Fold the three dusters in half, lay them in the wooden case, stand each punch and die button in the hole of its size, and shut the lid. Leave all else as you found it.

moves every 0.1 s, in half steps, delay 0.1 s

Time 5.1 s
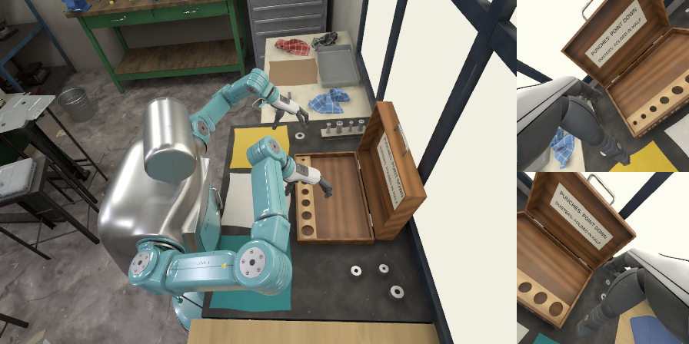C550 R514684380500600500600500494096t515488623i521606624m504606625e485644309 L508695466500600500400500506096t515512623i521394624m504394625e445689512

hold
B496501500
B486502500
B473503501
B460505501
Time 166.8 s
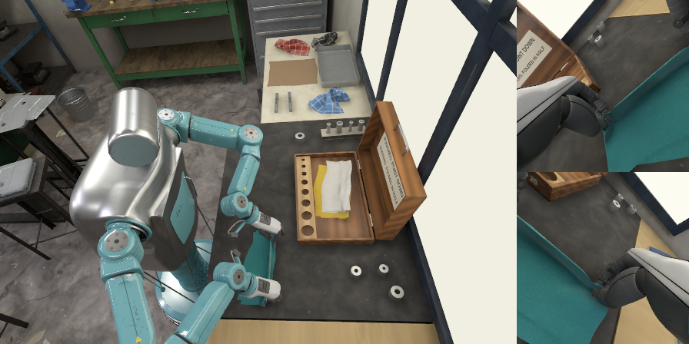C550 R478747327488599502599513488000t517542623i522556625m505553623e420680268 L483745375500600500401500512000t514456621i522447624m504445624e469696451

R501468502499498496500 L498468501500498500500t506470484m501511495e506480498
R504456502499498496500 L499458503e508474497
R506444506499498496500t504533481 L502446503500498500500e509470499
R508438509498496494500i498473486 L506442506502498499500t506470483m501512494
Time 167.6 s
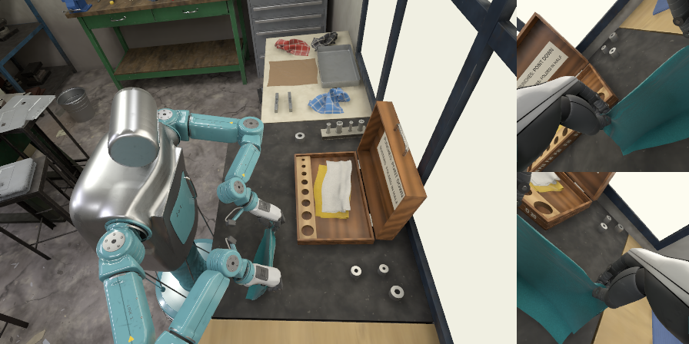C550 R481727329494600500599506491000t517542623i521556626m504552623e422674268 L485726378501600500400501510000t514455622i522446625m504445625e472685453

R527452530499498496500 L525454531499498498500e504464531
R528462532499498496500 L526464533
R528472539e544482527 L526472540501498497500
R529476545499500496500 L528476546
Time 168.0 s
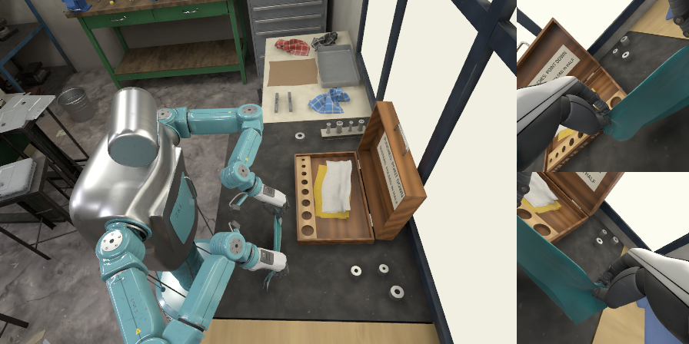C550 R487716336497600500600503492000t517542623i521556626m504552623e430670272 L491716384501600499400502508000t513455622i522446625m502446625e473676459

R529478552 L529480552501500497500
R533480557499498496500 L530480557501500497500
R535482561499498496500 L532482560
R533482562501500494500 L534484564499498498500
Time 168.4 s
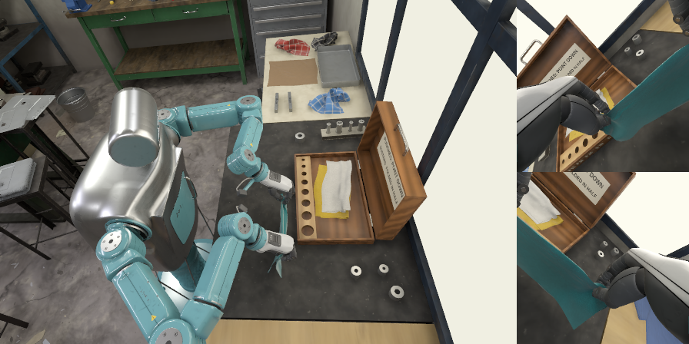C550 R493711346499600500600501493000t517542623i521556626m504552623e441667280 L497711395504600500400504508000t513455622i522446625m502446625e472674470

R534486564501500494500 L535486565e482490564
R537488564 L535488565501500497500
R538492561499498496500 L538490561501500497500
R538494559 L538494559501498497500
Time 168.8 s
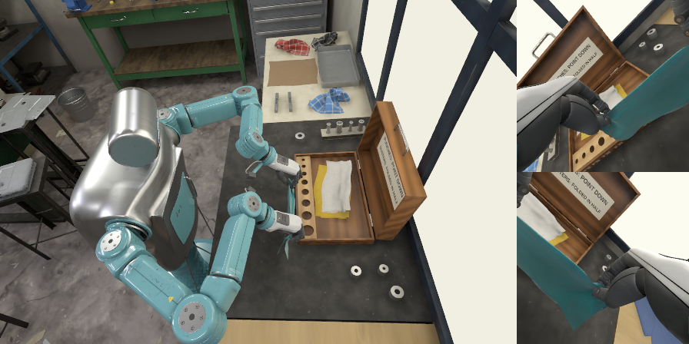C550 R501708360502600500600498493000t517542623i521556626m504552623e451665292 L504708408505600500400505507000t513455622i521446625m502446625e468673483

R542496554499500496500 L540496555501498497500
R543498548501500494500 L543498551499500496500
R544500545501500494500 L547500546
R547500543499500496500 L550502544501500497500
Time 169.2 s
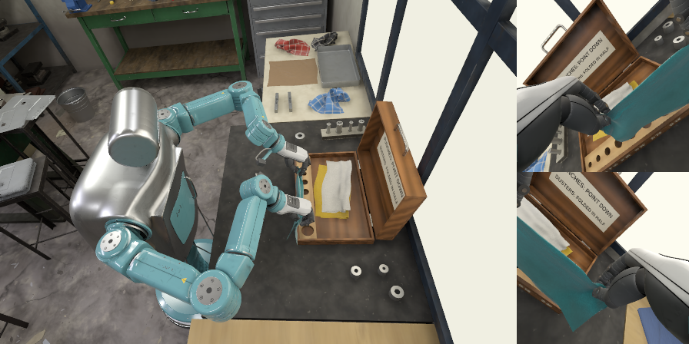C550 R510707372505600500600495493000t517542623i521556626m504552623e458665304 L513707420507600499400507507000t513455622i521446625m502446625e464673492

R553502542499500496500 L552502543
R555502541499500496500 L553502542501500497500
R552504535499500496500 L552502535499500496500
R546504530499500496500 L547504532
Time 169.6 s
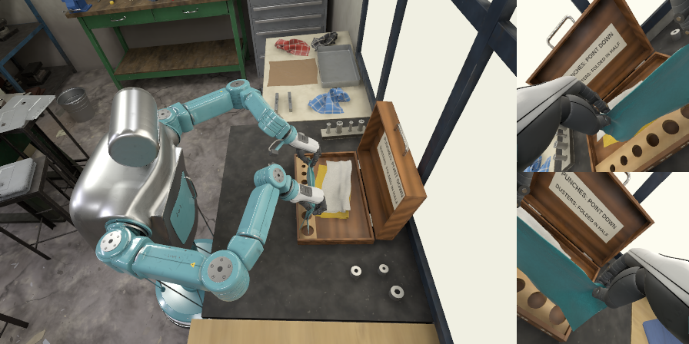C550 R521707381508600499599492493000t517542623i521556626m504552623e462665315 L524707429508600500401508507000t513455622i521446625m502446625e462674496

R538504521 L537504524
R528502513501500497500 L527502516
R514502507 L514500507
L507500503
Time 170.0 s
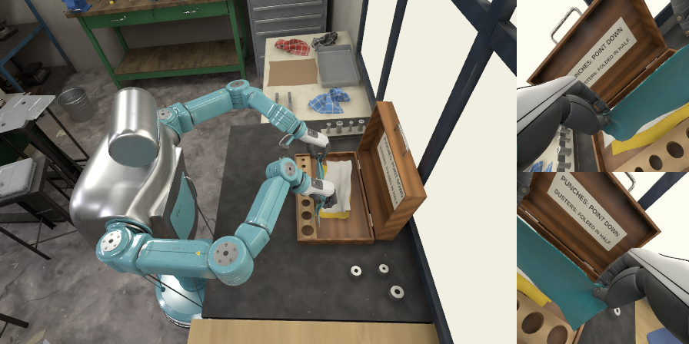C550 R529708386510600499599490493000t517542623i521556626m504552623e464666323 L532708434510600499401510507000t513455622i521446625m502446625e462675496

hold
hold
hold
hold
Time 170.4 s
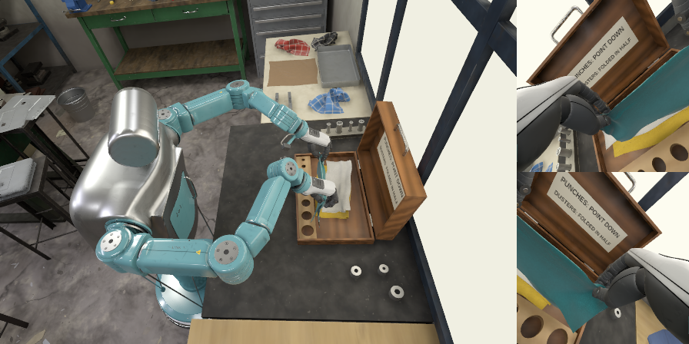C550 R529708386510599499599490493000t517542623i521556626m504552623e464666323 L533708435510600499401510507000t513455622i521446625m502446625e462675496

hold
hold
hold
hold
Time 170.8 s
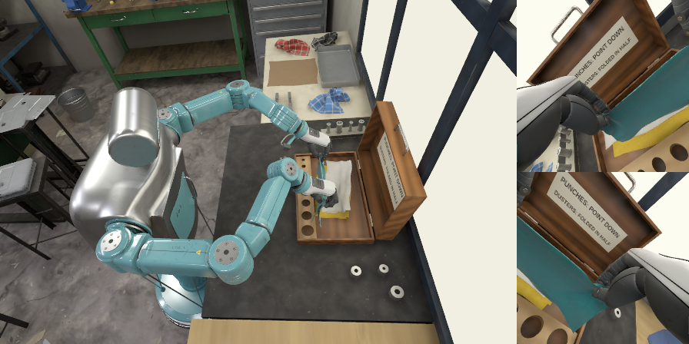C550 R529708386510599499599490493000t517542623i521556626m504552623e464666323 L533708434510599500401510507000t513455622i521446625m502446625e462675496

hold
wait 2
R502504499 L500504500
R503510501 L500510500
R503516501 L502516499499498498500
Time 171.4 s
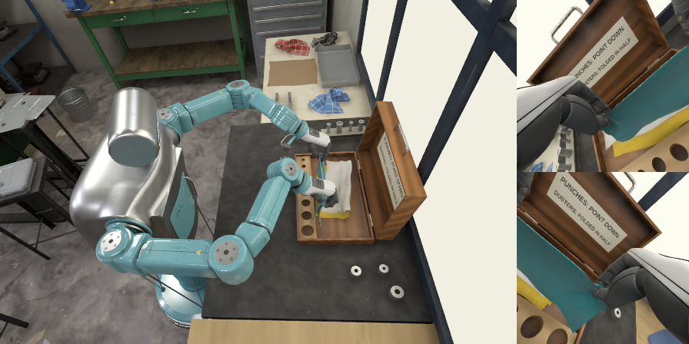C550 R530709386510599499599490493000t517542623i521556626m504552623e464666323 L533708434510599499401510507000t513455622i521446625m502446625e462675496

R504520502 L502520499
R506526501501498497500 L502524499
R504530499 L503526501
R503532498 L503528501
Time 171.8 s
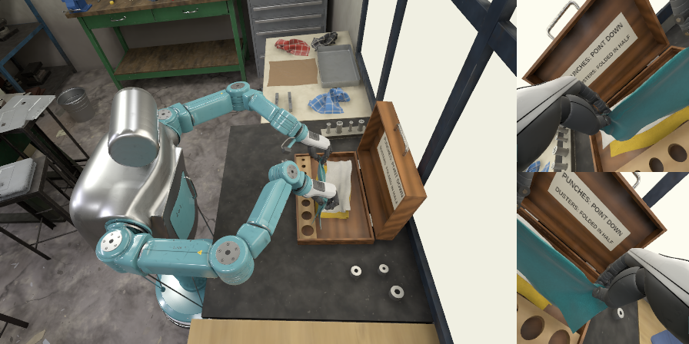C550 R530713386511599499599489494000t517542623i521556626m504552623e465668323 L533713434511599499401511506000t513455622i521447625m502446625e462678496

R503530501 L502528499501500497500
R503530501501500497500 L503526501
R504528499 L504524499499500498500
R509526499501500497500 L509524499499500498500
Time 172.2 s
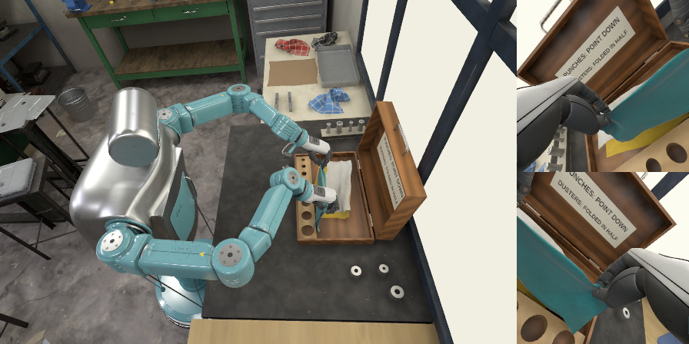C550 R531719386512599499599488494000t517542623i521556626m504552623e465672323 L534718434512599499401512506000t513455622i521447625m502446625e461681496

R516524499 L516522499501500497500
R521524499499500498500 L521522499501500497500
R523522499499500496500 L522520497
R523520499 L523518499499500496500
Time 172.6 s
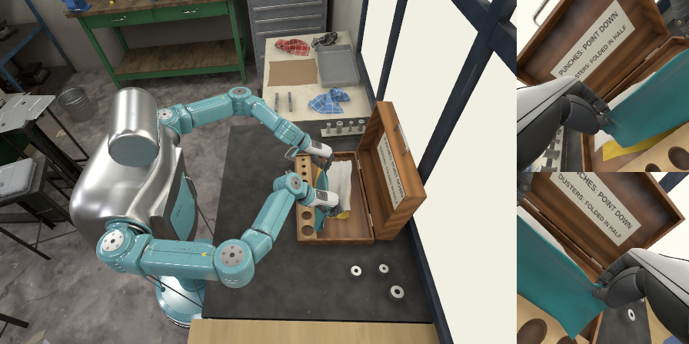C550 R534725386513599499599487494000t517542623i521556626m504552623e465675325 L537723434513599499401513506000t513455622i521447625m502446625e462683495

R522520497501500497500 L523518499
R522520497499500496500 L523518499499500496500
R522522497 L523518499
R522522500501500497500 L523518499501500497500
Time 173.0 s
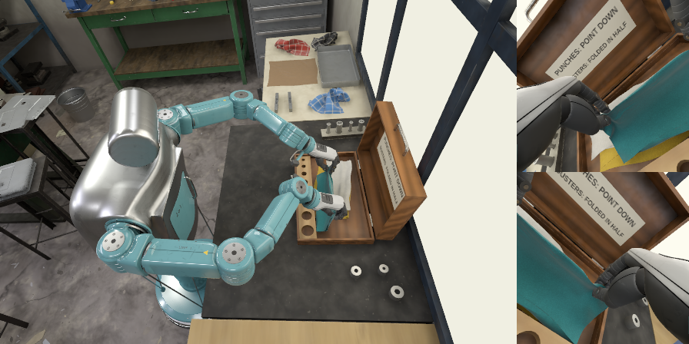C550 R539729386516599499599484494000t517542623i521556626m504552623e465677327 L542727434516599499401516506000t513455622i521447625m502446625e463685492

R521522499499500496500 L521518499499500496500
R519522497 L521518499
R519522500 L519520500501500497500e505502490
R517524501501500497500 L519520500499500496500
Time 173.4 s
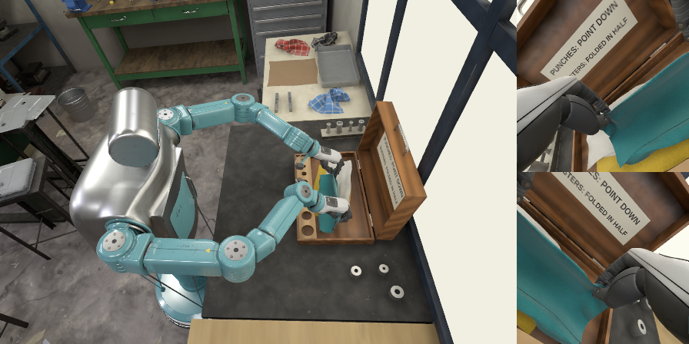C550 R544733385518598499598482494000t517542623i521556626m504552623e465680330 L547731433518598499402518506000t513455622i521447625m502446625e464687489

R516526499499500496500 L516520499
R513524498499500496500 L513518498501500497500
R512520500 L513516498501500497500
R509516499501502497500 L510512501
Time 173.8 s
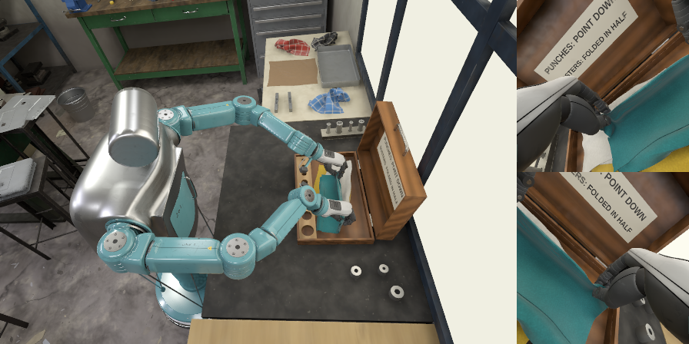C550 R547739385520598499598480494000t517542623i521556626m504552623e465683333 L550735433520598499402520506000t513455622i521447625m502446625e464689487

R506510498 L507510500499500498500
R503506501
hold
hold
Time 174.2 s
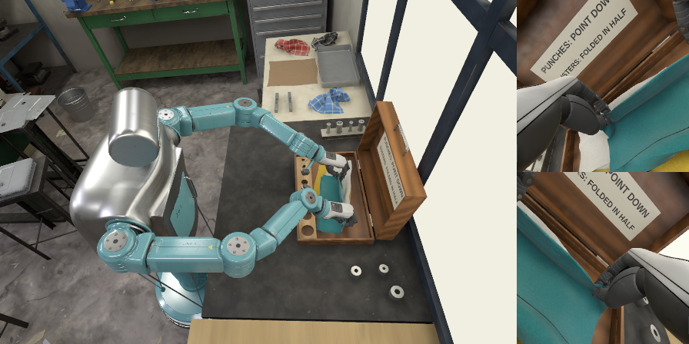C550 R549741385521598499597479493000t517542623i521556626m504552623e465685334 L552737433521598498402521506000t513455622i521447625m502446625e465690486

hold
R506500498 L506500501
R513498498499500498500 L510500501
R521498499 L516498499501500497500
R524496496499500498500 L521496499
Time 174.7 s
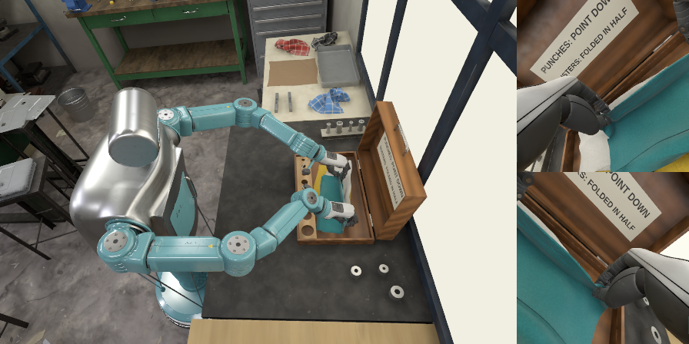C550 R550741385522598499597478494000t517542623i521556626m504552623e465685336 L553737433521598498402521506000t513455622i521447625m502446625e465690485

R521494499499498496500 L519494500499500496500
R516492499 L514492500499500496500
R506488498 L506490501
R497484499501500502500 L498488501501500502500
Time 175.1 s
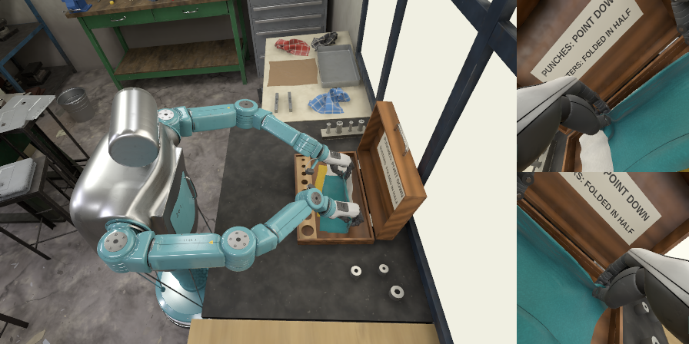C550 R554740385524597498597476494000t517542623i521556626m504552623e465685339 L557736433523597498403524506000t513455622i521447625m502446625e466690483

R490480499499500503500 L493486500
R486476500499500503500 L488482500499500503500
R482474502501500504500 L485482503501500504500
R479474501 L483482504501500504500
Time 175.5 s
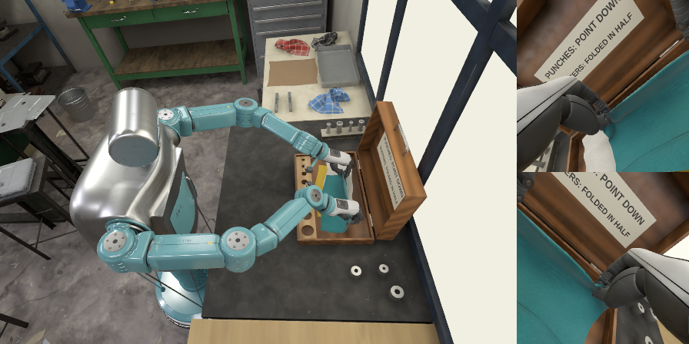C550 R553736385522597498597478495000t517542623i521556626m504552623e465682337 L555733433522597499403522506000t513455622i521447625m502446625e466688484

R478474500499500503500 L484482501501500504500
R478476500501500504500 L484482501
R479478501 L482484502499500503500
R479480501501500504500 L482486502501500504500
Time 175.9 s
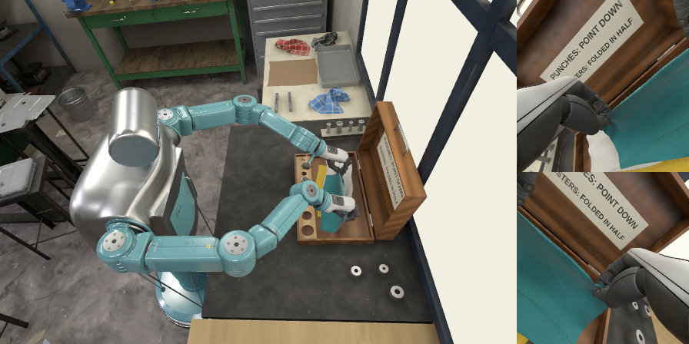C550 R548731385520598499598480494000t517542623i521556626m504552623e465679332 L552729433520598499402520506000t513455622i521447625m502446625e465686486

R479482501 L481486500501500504500
R478484500501500504500 L481486500501500504500
R477484501499500506500 L479488501501500504500
R478484503 L479488501501500504500e496486512
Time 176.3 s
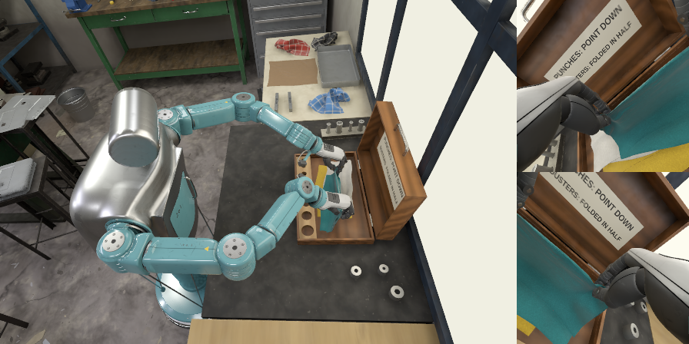C550 R543727385517599499598483494000t517542623i521556626m504552623e465676329 L548726433517599499402517506000t513455622i521447625m502446625e465685489

R478484503501500504500 L479488501501500504500
R477486501501502504500 L479488501
R477488501501500504500 L479490501501500504500
R479490501 L482492502
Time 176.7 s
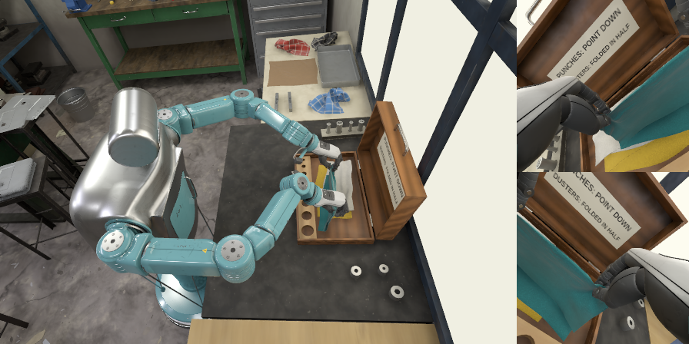C550 R538723386514599499599486494000t517542623i521556626m504552623e465674327 L543724434514599499401514506000t513455622i521447625m502446625e464683491

R486492500499500503500 L486494500499500503500
R490496499 L488496500
R494498502
hold
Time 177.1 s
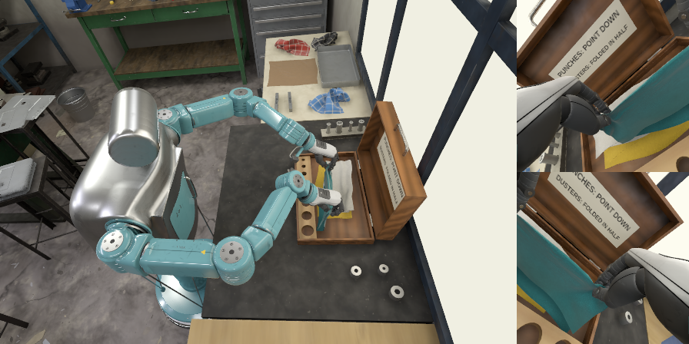C550 R535722386512599499599488494000t517542623i521556626m504552623e465672325 L540722434512599499401513506000t513455622i521447625m502446625e463682493

hold
hold
hold
hold
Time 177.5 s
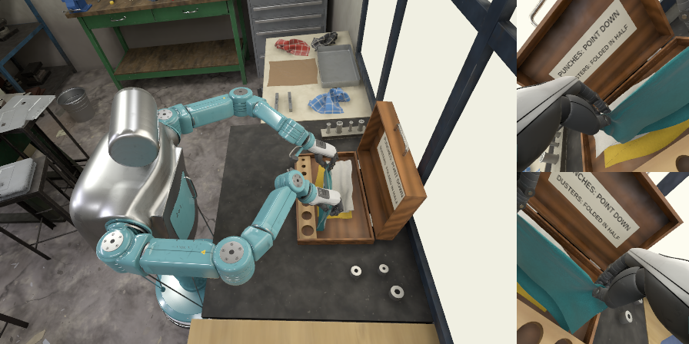C550 R535722386512599499599488494000t517542623i521556626m504552623e465672325 L540722434512599499401512506000t513455622i521447625m502446625e463682493

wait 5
R502504499 L500502500
R502508499 L500506500
R504516499 L502512499
R506520501502500499500 L504514499
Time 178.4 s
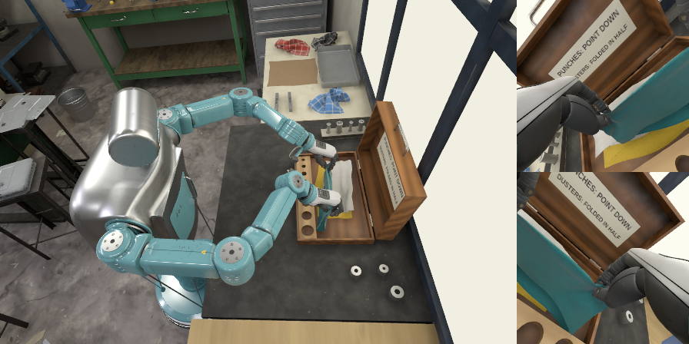C550 R535723386512599499599488494000t517542623i521556626m504552623e465673325 L540723434512599499401512506000t513455622i521447625m502446625e463682493

R507524500501502497500 L507518500501500497500
R511524498 L510520501
R513524498501500497500 L513520498
R516524499 L516518499499500498500
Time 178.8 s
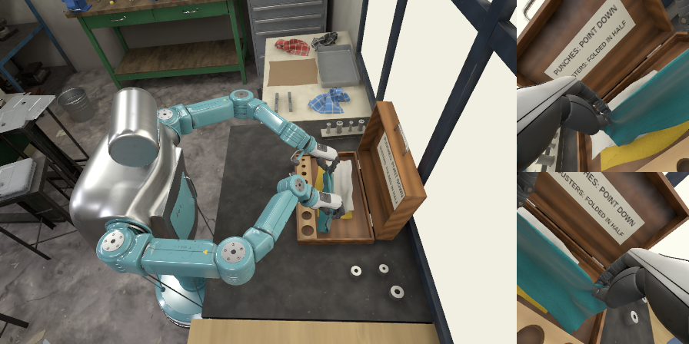C550 R537728386514599499599486493000t517542623i521556626m504552623e465675326 L542727434514599499401514506000t513455622i521447625m502446625e463684492

R516524499501500497500 L519520500
R516522499 L521520499501500497500
R516524499499500498500 L521520499501500497500
R516524499499500498500 L518520498
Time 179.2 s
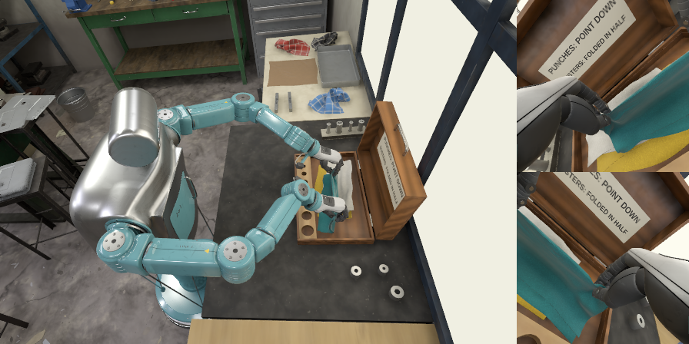C550 R540733386515599499599485493000t517542623i521556626m504552623e465678328 L546731434515599499401515506000t513455622i521447625m502446625e464686490

R514524500 L514520500499500498500
R513524498501500497500 L514520500501500497500
R511524498 L512518500501500497500
R511520498 L511516498
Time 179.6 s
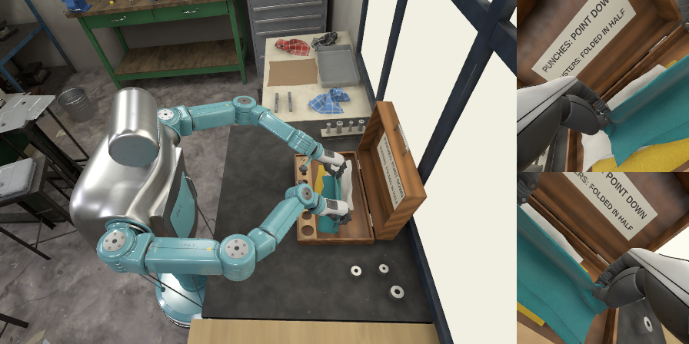C550 R543738386516599499598484493000t517542623i521556626m504552623e465681331 L549735433516599499402516506000t513455622i521447625m502446625e464688487

R509514499499500498500 L507512500499500498500
R506510501 L506510501
R503506501
hold
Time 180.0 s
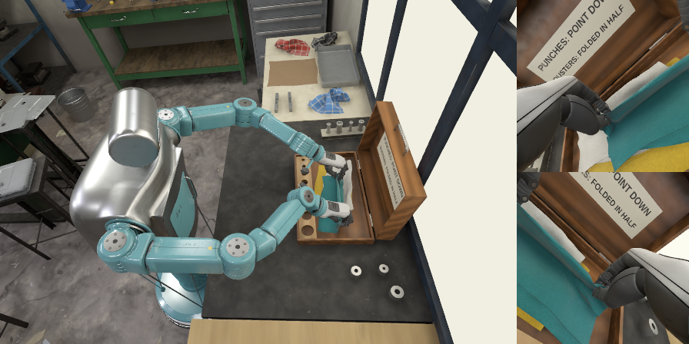C550 R545741386517599499598483494000t517542623i521556626m504552623e465683333 L550738433517599499402517506000t513455622i521447625m502446625e465690486

hold
hold
R506500498 L506500498
R513502498502500499500 L512502500
R516504499501500497500 L516502499501500497500
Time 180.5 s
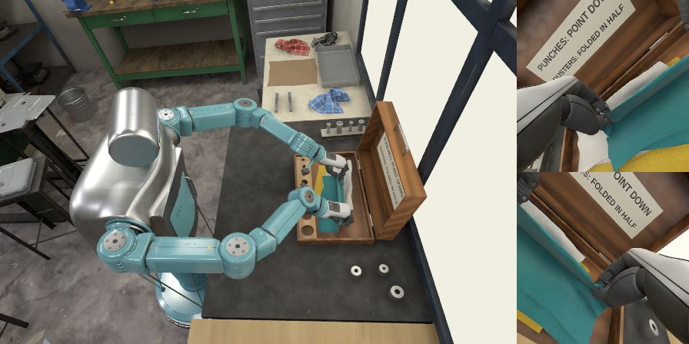C550 R546741385517598499598483493000t517542623i521556626m504552623e465683333 L551738433517599499402517506000t513455622i521447625m502446625e465690485

R514502500499500496500t504533482 L516502499499500496500t507469482
R513500498t502524489i499480491m501495498 L514502500t505478489i498518491m503508496
R513500498t500508497i500492496m500501500 L512500500t503494498i499507497m502502499e505492492
R512500500t499490502i501506500m500511502 L511500498501500497500t502512502i499492500m501492500
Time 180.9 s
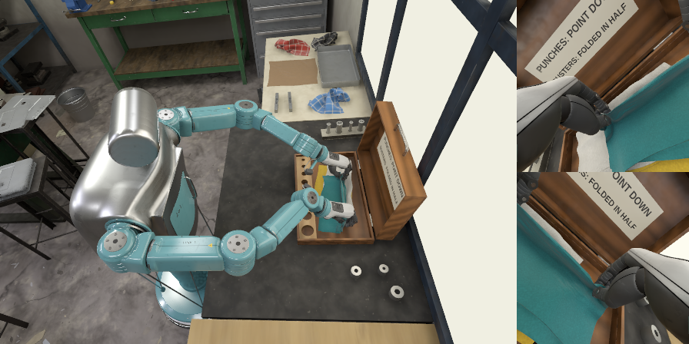C550 R549741385519598499598481494000t516542623i520556626m504552624e465684335 L554738433519598498402519506000t513455622i522447625m503446625e466690483

R512500500501500497500t499493502i501502500m500505502 L509500499t502509502i499496500m501497500
R510500501t498487501i500508500m500510501 L509500499501500497500t502515502i499491500m501492500
R509500499t499495500i500503500m500502500 L509498499t501506501i500497500m500498500
R509498499499500496500t500493500i500507500m500507500 L509496499499500496500t500508500i500493500m500493500
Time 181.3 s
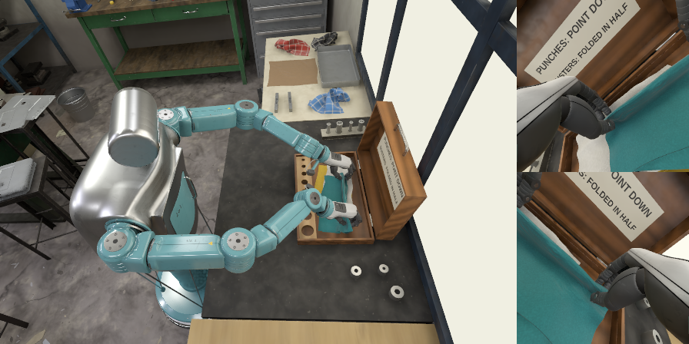C550 R552741385520598499598480494014t515532624i521561625m504562625e465684337 L557738433520598499402520506013t515467624i521439625m504439625e466689482

R509498499t500498500i500502500m500501500 L507496500t500502500i500498500m500498500
R507496500499500496500t500493500i500507500m500507500 L506498501499500496500t500506500i500493500m500493500
R507496500499500496500t500498500i500502500m500502500 L504496499499500496500t500502500i500498500m500498500
R504494499t500493500i500507500m500507500 L502494499t500507500i500493500m500493500
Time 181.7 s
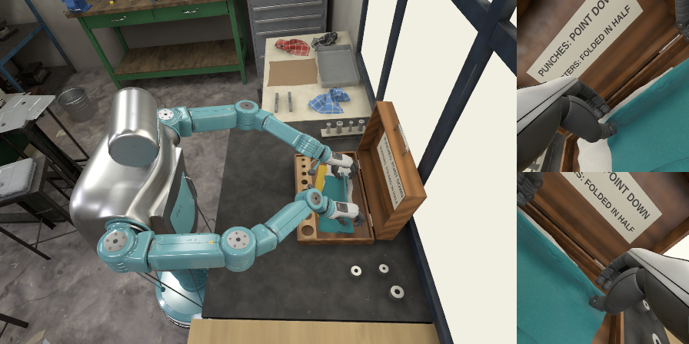C550 R553741385523597499597477494025t515527624i521567625m504567625e465684338 L558738433523597499403523506024t515473624i521434625m504433625e467690481

R500490500t500498500i500502500m500502500 L500490500t500502500i500498500m500498500
R497478499t500493500i500507500m500507500 L498480501t500507500i500493500m500493500
R493466500t500498500i500502500m500502500 L493470500t500502500i500498500m500498500
R486454500501500502500t500493500i500506500m500506500 L484460501t500507500i500493500m500493500
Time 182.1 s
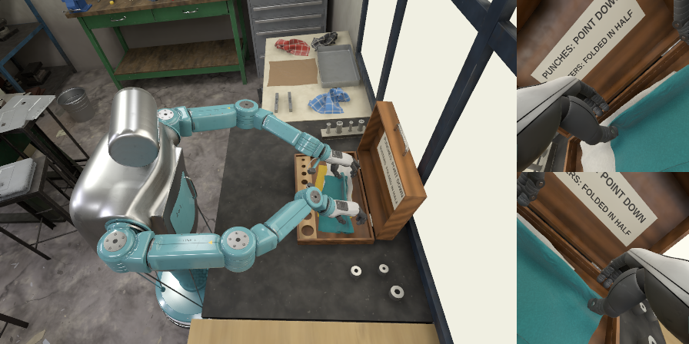C550 R553737385524597499597476494035t515522624i521573625m504573625e465683338 L558734433524597498403524506035t515478624i521428625m504428625e466689482

R475448502501500504500t500489500i500510500m500510500 L475456502499500503500t500511500i500490500m500490500
R463444502501500504500t500488500i500511500m500511500 L459456503501500504500t500512500i500488500m500488500
R457452504501500504500m500508500 L452460503502500506500t500509500
R469470501 L466474503
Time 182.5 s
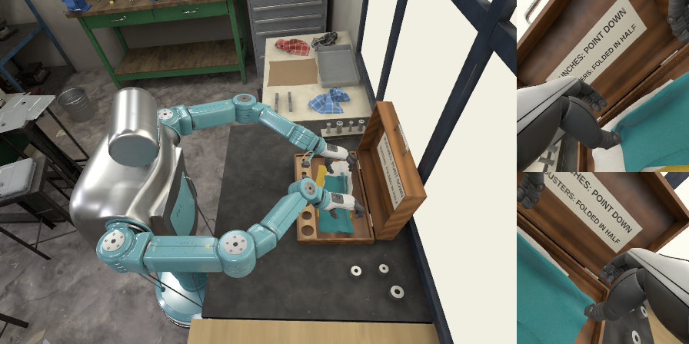C550 R547727385522598499597478494057t515511624i521583625m504583625e465677332 L551725433522597499403522506057t515489624i521417625m504417625e465686487

hold
hold
hold
hold
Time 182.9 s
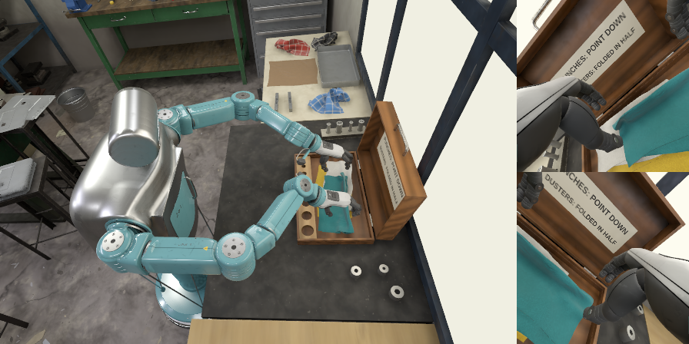C550 R545724385521598499598479493061t515509624i521585625m504585625e465674329 L548723433521598499402521506062t515492624i521415625m504415625e464684490

L499502498t500494500i500506500m500505500
L499508498499500503500t500488500i500512500m500511500
L496514498t500488500i500512500m500512500e502498499
L495516496499500503500t500489500i500512500m500512500
L495518496499500503500t500490500i500511500m500512500
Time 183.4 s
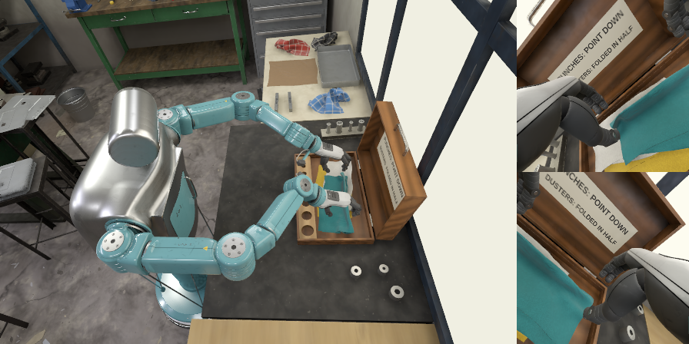C550 R545724385521598499598479494061t515509624i521585625m504585625e465675329 L548725433519598499402520506040t515481625i521426625m504426625e464684489

L495522496501500504500t500491500i500505500m500505500
L495526496501500504500t500496500i500504500m500505500
L495526496t500500499m500501500
L496524498499500503500t500495498i500505499m500503499
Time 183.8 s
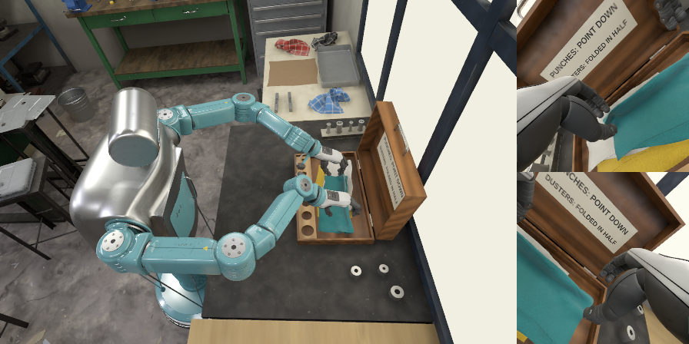C550 R545724385521598499598479494061t515509624i521585625m504585625e465675329 L547730432517599499402517506023t515472625i521435625m504434625e464686489

L496524498501500504500t500498500i500501500m500501500
L496524498t500496500i500502500m500501500
L497526499499500503500t501492498i500505498m500503499
L497524499t500501500i500499500m500500501
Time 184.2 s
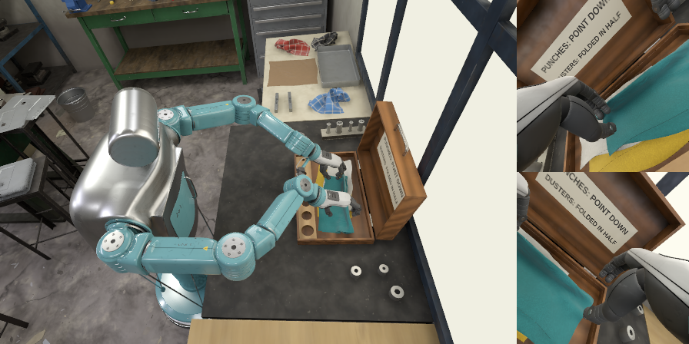C550 R545724385521598499598479494061t515509624i521585625m504585625e465675329 L546735432514599499401515506017t515469624i521437625m504436625e464688488

L499524498m500499501
L499522498
L499520498
L499514498
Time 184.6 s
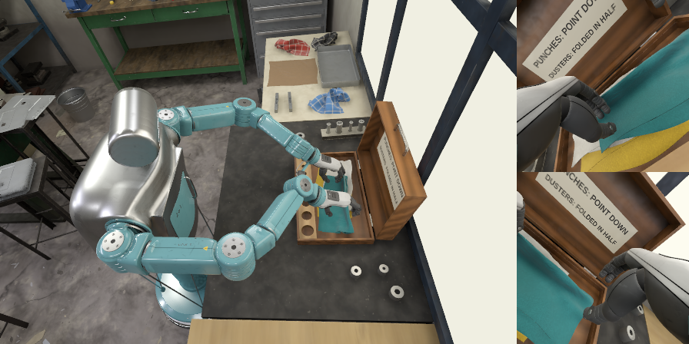C550 R545724385521598499598479494061t515509624i521585625m504585625e465675329 L545740432514599499401514506019t515470624i521436625m504436626e464690487

L500510500
L500506500
hold
hold
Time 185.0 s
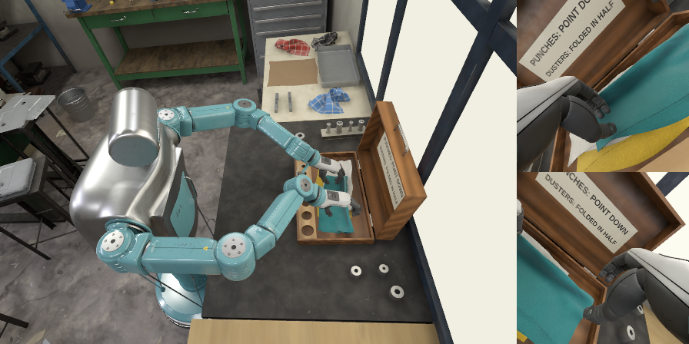C550 R545724385521598499598479494061t515509624i521585625m504585625e465675329 L545742431514599499401514506019t515470624i521436625m504436626e464692487

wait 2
L500502500
L500504500
L500506500
L501506502
L503504501
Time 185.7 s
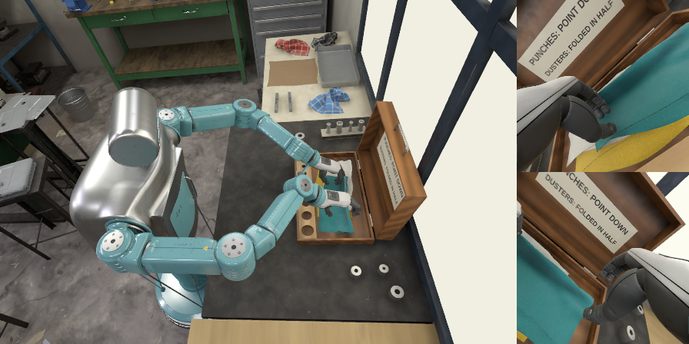C550 R545724385521598499598479494061t515509624i521585625m504585625e465675329 L545743431514599499401514506019t515470624i521436625m504436626e464692487

L503504501t500503500i500497500m500497499
L504504499
L506504498t500506501i500495500m500496500
L507504500i500497500
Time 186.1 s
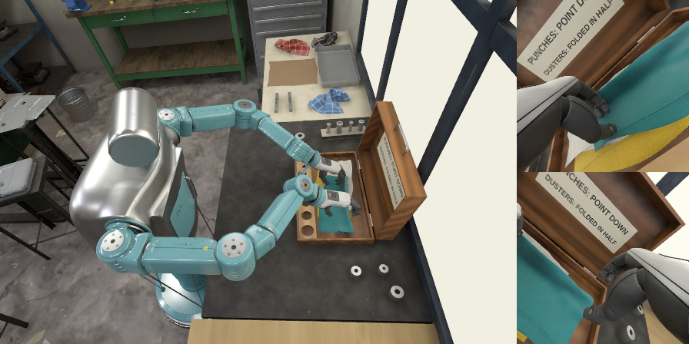C550 R545724385521598499598479494061t515509624i521585625m504585625e465675329 L546743431514599499401514506023t515472624i521434625m504434625e464692486

L507504500t500507500i500496500m500496500
L507504500t500507500i500497500
L507504500t500508500i500496500m500495500
L507504500i500497500
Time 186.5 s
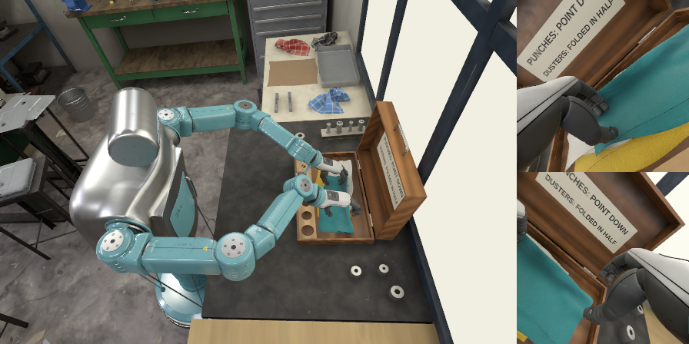C550 R544724385521598499598479494061t515509624i521585625m504585625e465675329 L547743431514599499401514506033t515478624i521429625m504430625e464692485

L504504499t501508500i500495500m500495500
L504504499
L507504500t501509500i500495500m500495500
L507504500m500497500
